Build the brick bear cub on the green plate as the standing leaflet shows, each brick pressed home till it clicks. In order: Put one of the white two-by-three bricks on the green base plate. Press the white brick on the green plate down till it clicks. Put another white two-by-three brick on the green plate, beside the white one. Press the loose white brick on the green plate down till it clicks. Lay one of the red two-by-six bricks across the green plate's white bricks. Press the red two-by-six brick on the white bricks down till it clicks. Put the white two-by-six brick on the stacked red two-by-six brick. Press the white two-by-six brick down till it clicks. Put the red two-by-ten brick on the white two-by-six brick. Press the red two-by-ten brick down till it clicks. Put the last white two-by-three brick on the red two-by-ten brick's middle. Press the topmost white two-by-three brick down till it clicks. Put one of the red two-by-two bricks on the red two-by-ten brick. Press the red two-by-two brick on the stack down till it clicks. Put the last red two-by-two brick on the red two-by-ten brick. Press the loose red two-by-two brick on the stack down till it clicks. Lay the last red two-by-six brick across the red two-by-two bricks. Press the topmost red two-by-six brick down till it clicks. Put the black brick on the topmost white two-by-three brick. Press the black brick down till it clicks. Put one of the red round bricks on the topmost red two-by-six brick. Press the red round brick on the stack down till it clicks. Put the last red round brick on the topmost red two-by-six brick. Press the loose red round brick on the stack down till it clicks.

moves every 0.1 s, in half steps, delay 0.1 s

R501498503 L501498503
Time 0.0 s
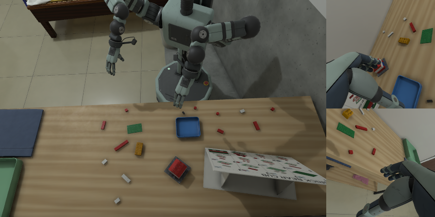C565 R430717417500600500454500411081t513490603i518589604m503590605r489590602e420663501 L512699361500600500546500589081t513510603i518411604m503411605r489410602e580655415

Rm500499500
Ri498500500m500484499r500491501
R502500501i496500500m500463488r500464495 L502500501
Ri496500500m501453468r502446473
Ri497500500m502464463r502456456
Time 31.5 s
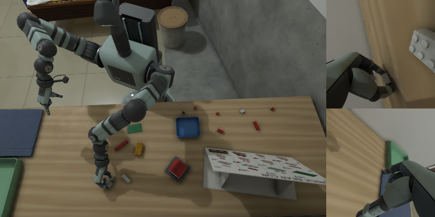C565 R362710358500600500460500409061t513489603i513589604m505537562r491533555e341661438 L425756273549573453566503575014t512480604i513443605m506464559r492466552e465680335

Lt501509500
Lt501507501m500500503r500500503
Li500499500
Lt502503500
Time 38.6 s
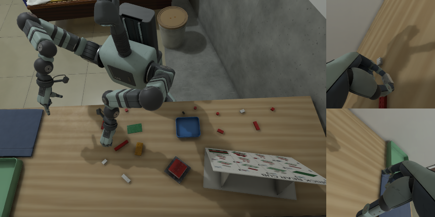C565 R362710358500600500460500409061t513489603i513589604m505537562r491533555e341661438 L421749327499600495532505594011t513477605i513445605m506463556r492465549e478662344

L499500548502488501500e458470546
L500500527e478482527
hold
hold
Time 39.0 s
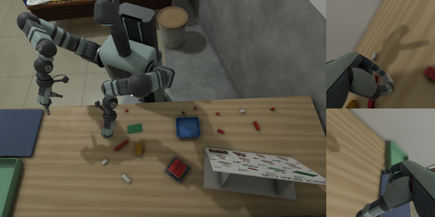C565 R362710358500600500460500409061t513489603i513589604m505537562r491533555e341661438 L421749333499600495527505596011t513477605i513445605m506463556r492465549e473657350

L503500499500500500500
B500500501
B498498508
B496494523
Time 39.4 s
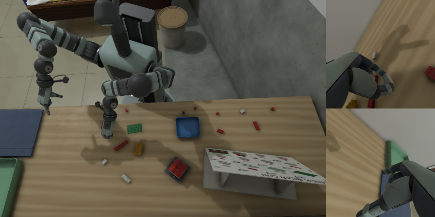C565 R362710358500600500460500408061t513489603i513589604m505537562r491533555e341661438 L421749333499600495527505596011t513477605i513445605m506463556r492465549e473657350

B493490539
B490486553
B488483563
Lt501493499i500506499 B487482570
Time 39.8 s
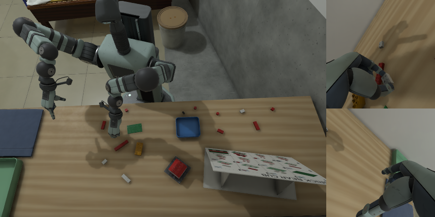C565 R371710352500600500474500403061t513489603i513589604m505537562r491533555e338661428 L433749336500600495512505599011t513477605i513445605m506463556r492465549e481657361

B487482571
B488482568
B489484561
B491487551
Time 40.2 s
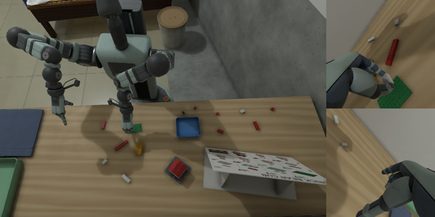C565 R382710346500600500492500400061t513489603i513589604m505537562r491533555e336661416 L446749341501600495494505600011t513477605i512444606m506463556r492465549e489657373

B493491537
B496495521
hold
hold
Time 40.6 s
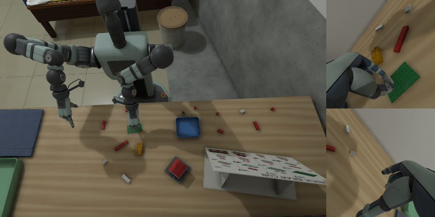C565 R389710343500600500501500400061t513489603i513589604m505537562r491533555e337661407 L453749345501600495484505599011t513477605i512444606m506463556r492465549e493657382

hold
hold
hold
L505508504
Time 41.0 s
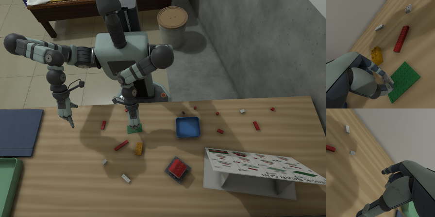C565 R388710343500600500501500400061t513489603i513589604m505537562r491533555e337661407 L453749345501600495485505599011t513477605i512444606m506463556r492465549e493657382

L508518506500502500500
L512524508500504500500
L509522509499504502500
L506516505
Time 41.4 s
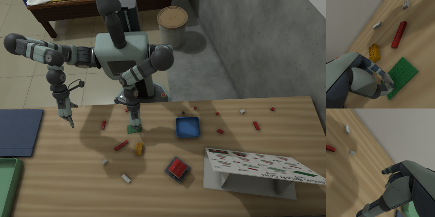C565 R388710343500600500501500400061t513489603i513589604m505537562r491533555e337661407 L454753346501600495486505599011t513477605i512444606m506463556r492465549e493659381

L503508504
L502504501
L501502503
L501502503
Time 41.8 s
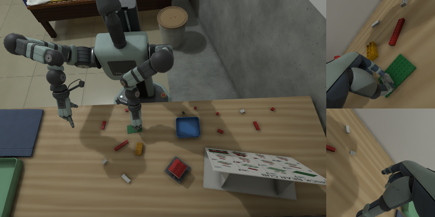C565 R388710343500600500501500400061t513489603i513589604m505537562r491533555e337661407 L455755346500600495487505599010t513477605i512444606m506463556r492465549e492660379

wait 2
L502500501t500497499i500504499
L502498501t500501500i500501500
Li500499500
L501496503
L501492503t500501500i500499500
L502490501i500498500
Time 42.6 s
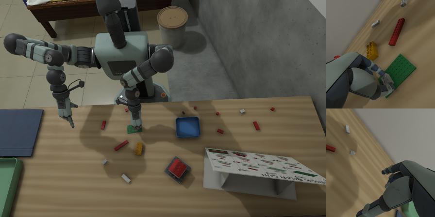C565 R388710343500600500501500400061t513489603i513589604m505537562r491533555e337661407 L454754346500600495487505599013t513478605i512443606m506463556r492465549e492660380

L505488494505500504500t500505500i500495500
L507488486511500510500t500506500i500494500m500500502r500501503
L509492473513500511500i500496500m500500505r500501504
L508498464511500510500r500501505
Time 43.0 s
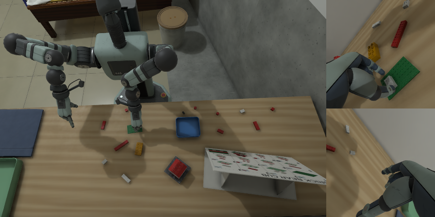C565 R388710343500600500501500400061t513489603i513589604m505537562r491533555e337661407 L455752344496600500487499599020t513483605i512438606m506463557r492466551e501660380

L505500476m499500504
L502500492r500500502
Lm500500502
hold
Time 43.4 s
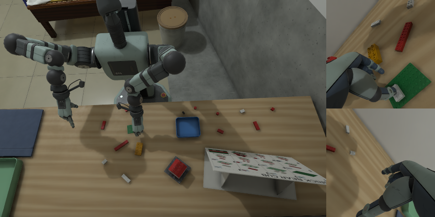C565 R389710343500600500501500400061t513489603i513589604m505537562r491533555e337661407 L456752340493600504487495599022t513484605i512437606m505463561r492466555e504662379

Lm500500501
L502502501
L502506501
L503512504
